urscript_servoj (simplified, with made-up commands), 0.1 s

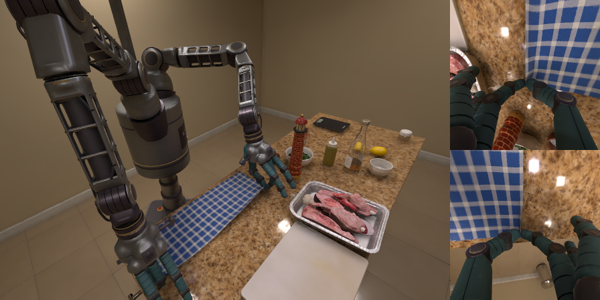R joints 80 34 3 112 -9 7 -25, 192 -784 949, 10 -10 -99, 70 -70 14, 0, tips 0 -28 230, 37 125 232, 0 0 231, -37 124 232. L joints -4 87 44 92 -104 53 57, 616 -342 956, 23 -21 -95, -67 67 -32, 0, tips 0 17 232, 37 -125 232, 0 -10 235, -37 -125 232. Torso joints 324. Camera 466 -1155 1679, -4 84 -53, 100 1 -6
right: servoj([1.4022, 0.5962, 0.0553, 1.9553, -0.1618, 0.1268, -0.4440])
right: rq_move(255)
right: set_thumb([0.000, -0.028, 0.230])
right: set_index([0.037, 0.125, 0.232])
right: set_middle([0.000, 0.000, 0.231])
right: set_ring([-0.037, 0.124, 0.232])
left: servoj([-0.0664, 1.5209, 0.7675, 1.6004, -1.8194, 0.9248, 1.0021])
left: rq_move(255)
left: set_thumb([0.000, 0.017, 0.232])
left: set_index([0.037, -0.125, 0.232])
left: set_middle([0.000, -0.010, 0.235])
left: set_ring([-0.037, -0.125, 0.232])
set_torso([0.324])

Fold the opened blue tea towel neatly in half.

right: servoj([1.3976, 0.5967, 0.0539, 1.9474, -0.1608, 0.1340, -0.4418])
right: rq_move(251)
right: set_thumb([0.000, -0.029, 0.230])
right: set_index([0.037, 0.150, 0.218])
right: set_middle([0.000, 0.015, 0.232])
right: set_ring([-0.037, 0.148, 0.219])
left: servoj([-0.0716, 1.5241, 0.7689, 1.5870, -1.8123, 0.9243, 0.9928])
left: set_thumb([0.000, 0.023, 0.230])
left: set_index([0.037, -0.146, 0.221])
left: set_middle([0.000, -0.015, 0.231])
left: set_ring([-0.037, -0.148, 0.219])
